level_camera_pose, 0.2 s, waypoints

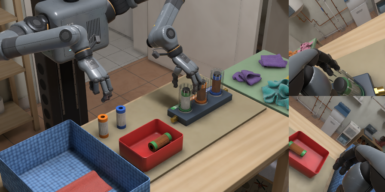R -162 912 1440, 0 100 0, 65 0 -76, 49, tips 17 14 123, 26 79 125, 6 80 125, -13 40 67. L 158 1006 1633, -1 100 0, -88 -1 48, 67, tips 17 -5 124, 27 -89 125, 6 -88 125, -13 -40 67. Base. Camera 1990, 0 54 84, 100 1 0
R460728610500600500565500424049t500500500i500500500m500500500r500500500 L539752658499600500412499548067t500500500i500500500m500500500r500500500 B500500500

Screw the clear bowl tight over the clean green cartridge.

R459728610 L539752658499600500400499506068r500500499
